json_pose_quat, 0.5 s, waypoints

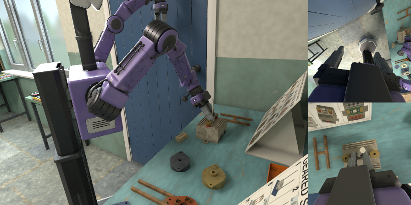R 540 -186 100, 33 -47 -82, -82 -57 0, 22. L 508 300 503, 0 0 -100, 0 -100 0, 94. Base. Camera 25 -925 543, 29 88 -37, 94 -34 -8
{"right": {"position": [0.540, -0.186, 0.100], "rotation": [0.139, 0.846, -0.441, 0.265], "gripper": 0.022}, "left": {"position": [0.508, 0.300, 0.503], "rotation": [0.000, -1.000, 0.000, -0.001], "gripper": 0.094}, "base": [0.000, 0.000, 0.000]}

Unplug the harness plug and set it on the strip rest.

{"right": {"position": [0.541, -0.185, 0.136], "gripper": 0.000}}
